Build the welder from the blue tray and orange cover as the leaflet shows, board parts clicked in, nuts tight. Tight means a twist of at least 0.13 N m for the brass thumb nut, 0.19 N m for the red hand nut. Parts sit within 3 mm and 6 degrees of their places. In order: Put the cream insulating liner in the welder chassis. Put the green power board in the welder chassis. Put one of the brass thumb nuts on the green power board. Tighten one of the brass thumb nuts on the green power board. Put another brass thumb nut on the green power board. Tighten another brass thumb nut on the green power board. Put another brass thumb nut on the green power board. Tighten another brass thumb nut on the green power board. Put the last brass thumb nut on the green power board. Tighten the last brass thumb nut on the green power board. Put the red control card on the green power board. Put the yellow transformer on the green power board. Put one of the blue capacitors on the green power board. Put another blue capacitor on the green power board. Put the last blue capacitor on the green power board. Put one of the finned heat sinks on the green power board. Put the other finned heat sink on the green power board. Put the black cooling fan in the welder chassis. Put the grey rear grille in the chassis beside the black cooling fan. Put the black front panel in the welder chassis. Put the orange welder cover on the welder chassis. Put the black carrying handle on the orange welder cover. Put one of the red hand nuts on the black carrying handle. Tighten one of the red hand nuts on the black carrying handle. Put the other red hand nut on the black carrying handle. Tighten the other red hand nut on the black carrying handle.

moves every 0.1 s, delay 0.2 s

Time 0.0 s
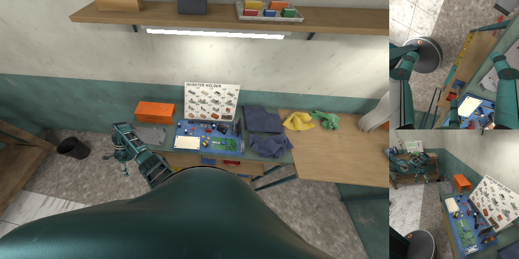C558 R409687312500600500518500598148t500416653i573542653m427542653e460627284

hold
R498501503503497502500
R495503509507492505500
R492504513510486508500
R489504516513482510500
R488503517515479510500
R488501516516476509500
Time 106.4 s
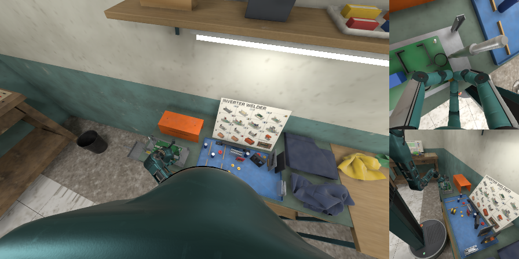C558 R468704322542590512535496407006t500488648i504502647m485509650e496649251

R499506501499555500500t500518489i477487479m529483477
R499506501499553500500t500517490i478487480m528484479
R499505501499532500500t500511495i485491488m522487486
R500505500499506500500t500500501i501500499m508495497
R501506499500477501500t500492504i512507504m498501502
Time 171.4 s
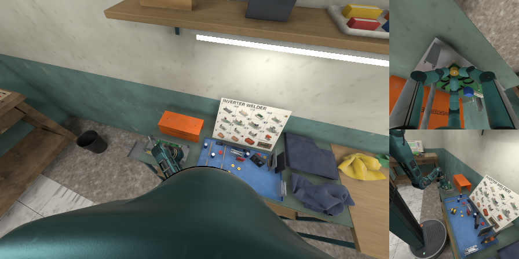C558 R468705326487595529402484508018t500480652i517510652m490506650e494648256

R500500499500488500500
R499500499500467500500
R499500499500465500500t500499500m498501501
Rt500510496i487492493m510494495
R500500500500509500500t500520490i475486484m522488485
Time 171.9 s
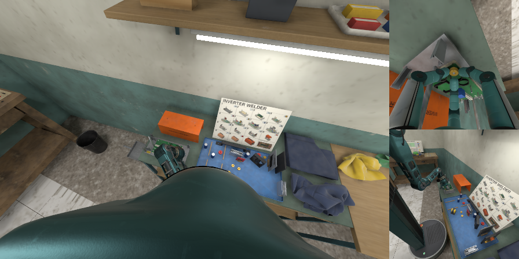C558 R467705326479595523404484478017t500480652i517510652m489506650e496649253

R500500501500533500500t500527484i468482475m529483475
R500500501500535500500t500513493i484491490m510494492
R501500500500518500500t500498501i501501501m493504504
R501499498499492500500t500498501i503502501m491505505
R501499497500466500500m491505505
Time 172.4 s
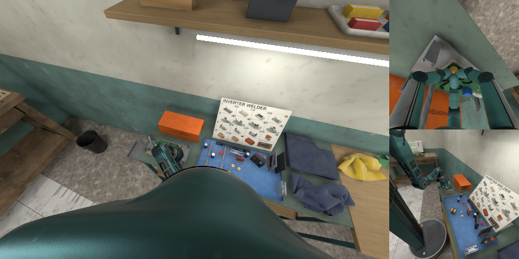C558 R468705326487595529402484507005t500483651i513507650m500500645e495648255

R501500498500464500500t500505498i494496497m501500501
Rt500513494i483490491m513493493
R499500501500508500500t500520489i475485483m522488484
R499500502500533500500t500517491i478487486m515491489
R501501502500535500500t500509496i489494494m506497496
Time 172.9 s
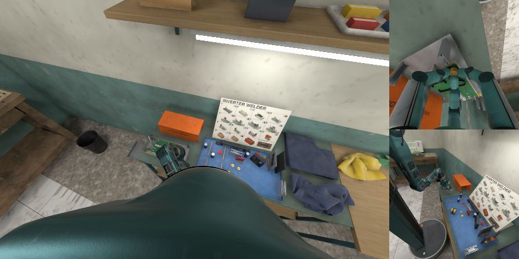C558 R467705326478595522405484473009t500482651i514508651m496502648e497649252

R502501500500517499500t500501500i502501501m497502502
R501501499500492500500t500499500i503502501m496503502
R500501499500466500500m495503502
R500501500500464500500t500503499i498499500m497502503
R500500500500482499500t500509497i490494496m506497498
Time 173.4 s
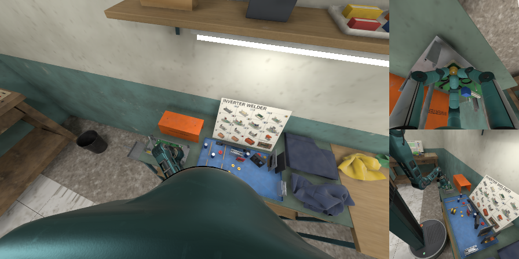C558 R467705326483595527401484495011t500480652i514508651m497502648e495648255

R500500500500508500500t500516493i481489489m515491491
R500500501500533500500m514492491
R501500501500535500500t500507497i491495495m505497497
R501501500500517500500t500499500i501501500m496502502
R500501499500491500500t500498500i502501500m495503502
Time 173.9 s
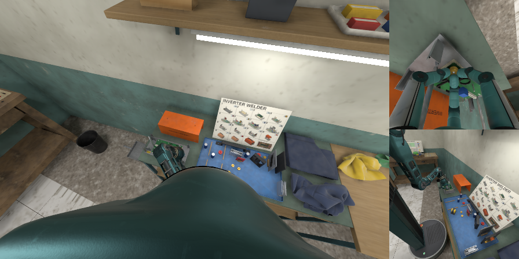C558 R467705326483595526401484493006t500482652i513508651m499501647e496649255

R500501499500466500500t500498500i502501500m494503502
R500501500500464500500t500502500i499499500m498501502
R500500500500482499500t500504499i496498499m499501502
R500500500500508500500t500506498i494496498m503499500
R500501501500533500500t500507497i492496497m504497498
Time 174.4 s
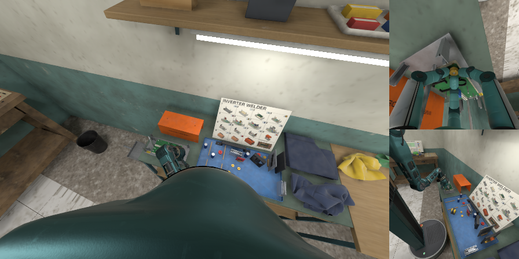C558 R467705326477595522406484471013t500481652i516509651m495503649e497649252

R500500501500535500500t500503499i497498499m502499499
R500500500500517500500t500499500i501500500m499500500
R500500500500492500500t500498500i502501500m498501500
R499500499499467500500t500498500i502501500m497502500
R500500499500464500500t500502500i499500500m501500500
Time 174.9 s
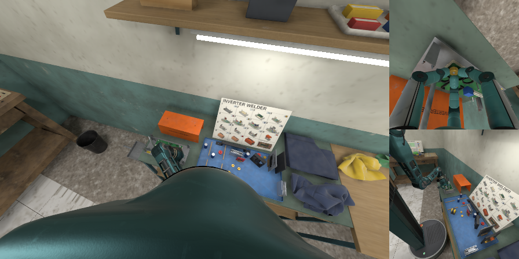C558 R468705326487595529401484506012t500481652i515509652m495503649e495648256

R500500500501482500500t500501500i500500501m496502503
R500500501500509500500t500508497i491495496m501499498
R500500501500534500500t500514493i483490490m513492491
R500500501500536500500t500512494i485492491m512493492
Rt500505497i493496496m501500499
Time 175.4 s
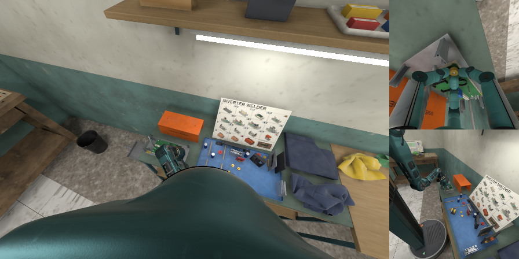C558 R467705326480595524403484484012t500482652i515509651m494504649e497649253

R500500499500491500500t500499500i501500501m488507505
R500500499500467500500t500498501i503502502m484509506
R500500499500465499500t500503499i497498499m498501503
R500500499500482499500t500512495i486492493m514492494
R500500501500508500500t500520490i476486484m526485483
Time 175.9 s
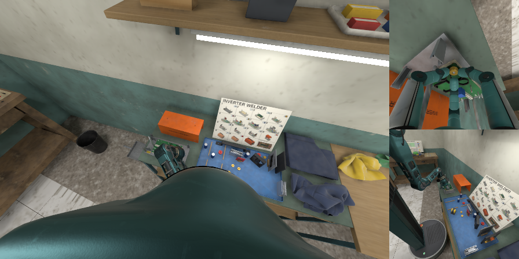C558 R467705326481595525402484485016t500480652i515509652m490506650e496649253

R500500501500534501500t500520490i477486484m522488484
R500501501500536500500t500509495i488493493m507496495
Rt500499500i501500500m495503502
R501500498499491500500t500498500i502501501m493504503
R500500498499467500500t500498500i503502500m492504503
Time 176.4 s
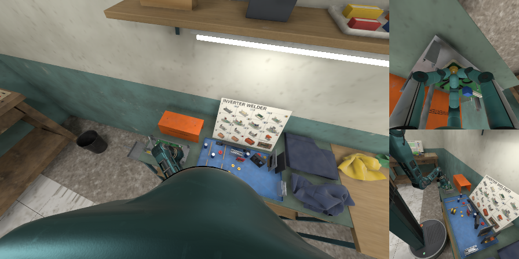C558 R467705326486595529401484505005t500483651i513508651m500500646e495648256

R500501498500465500500t500503499i497498499m497501503
R500500499501482500500t500510496i488493494m508496497
R500500501501508500500t500518492i478488487m518489488
R500500501500533500500t500523488i473484481m523486481
R501500501500535500500t500511495i486492492m510494493
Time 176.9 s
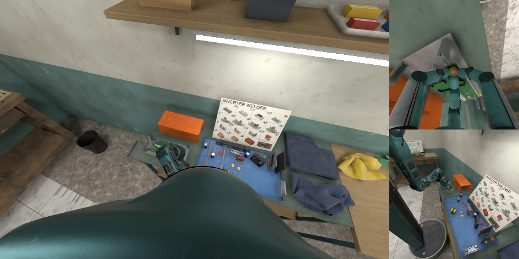C558 R467705326477595521406484471011t500481651i514508651m494503650e497649252

R502501499499518499500t500499500i502501501m495503503
R502502496t500496500i505503502m492505504
R502502496499499500500i505503502m492505504
Rt500498500
hold
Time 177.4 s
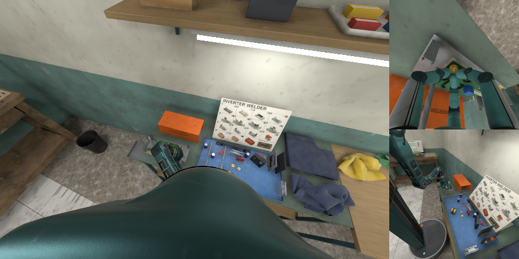C558 R467704327487595529402484509008t500481651i511507649m496502649e494648256

Ri503502502
R500501499500488500500
R500501498500466500500
R500500498500464500500t500503501i499499501m492505503
R500499498t500504499i494497498m503498499
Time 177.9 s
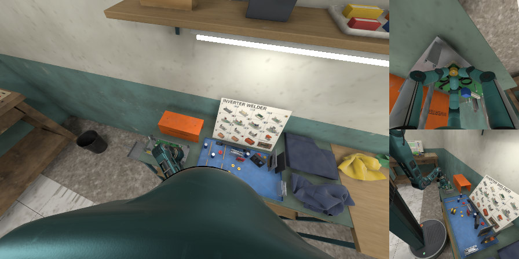C558 R467705326483595526401484494015t500479651i516509651m493504650e495648255

R500499499501509500500t500516492i479488487m519489487
R500500501500534500500t500525485i469482476m531482474
R500500501500536500500t500522487i474485479m524486479
Rt500513494i486492491m509495493
R501501499499491500500t500502500i500500501m492504503
